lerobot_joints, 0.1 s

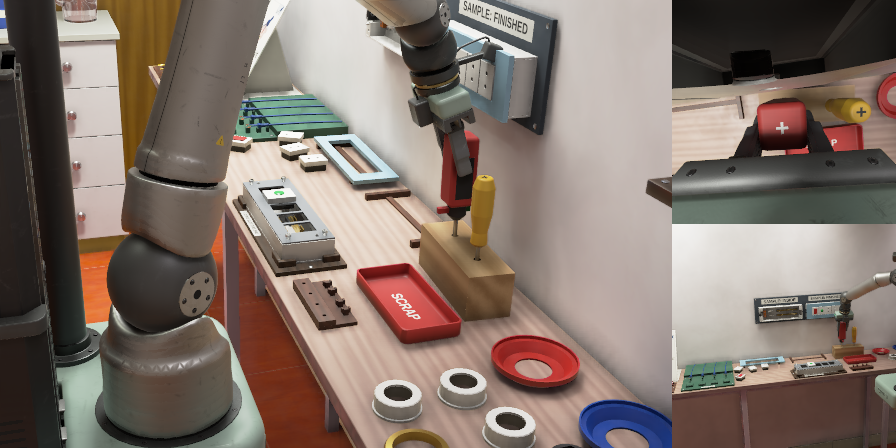R joints -33 15 0 104 -14 47 43, 505 251 191, 32 -1 -95, -4 -100 0, 42. Torso joints 412. Base. Camera -52 -848 619, 29 87 -40, 95 -31 3
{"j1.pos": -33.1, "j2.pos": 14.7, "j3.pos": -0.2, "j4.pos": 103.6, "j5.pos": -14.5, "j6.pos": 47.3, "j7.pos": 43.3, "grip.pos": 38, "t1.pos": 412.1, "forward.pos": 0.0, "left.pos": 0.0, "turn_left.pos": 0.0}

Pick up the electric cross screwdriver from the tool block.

{"j1.pos": -34.4, "j2.pos": 11.0, "j3.pos": -0.3, "j4.pos": 104.3, "j5.pos": -16.5, "j6.pos": 48.4, "j7.pos": 45.4, "grip.pos": 26, "t1.pos": 412.3, "forward.pos": 0.1, "left.pos": 0.1, "turn_left.pos": 0.0}
